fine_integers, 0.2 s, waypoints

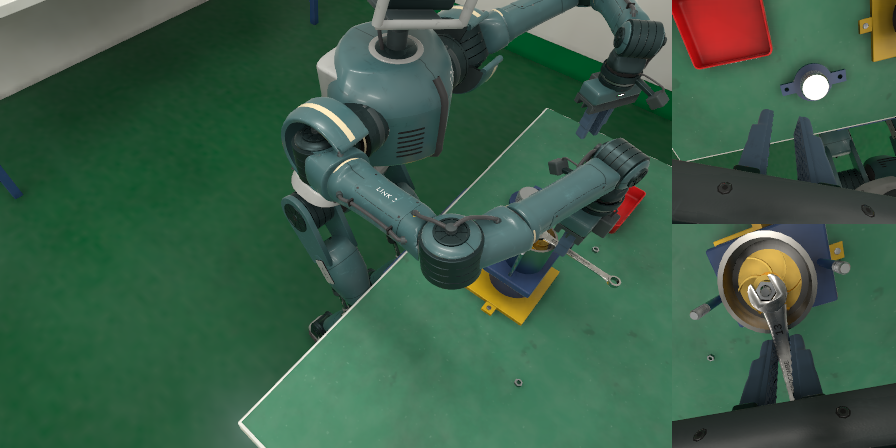R 458 -9 185, 0 -3 -100, 6 100 -3, 14. L 360 255 234, 0 0 -100, -45 -89 0, 21. Base. Camera 488 -670 912, -41 45 -79, 74 68 0
45779,-899,18518,1003,31392,-440,1352,36010,25517,23399,30515,-7318,-30,2133,0,0,0

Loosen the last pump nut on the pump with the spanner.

45657,459,18621,-1605,31338,-44,50,36023,25684,23340,30493,-7311,-24,2133,1,-3,-1
